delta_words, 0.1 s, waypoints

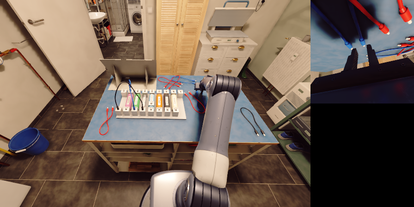R 356 647 747, 7 81 59, -99 1 11, 25. Base. Camera 692, 0 74 68, 100 0 0

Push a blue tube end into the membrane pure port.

R right 9 up 4 tipaway 0 B501500500
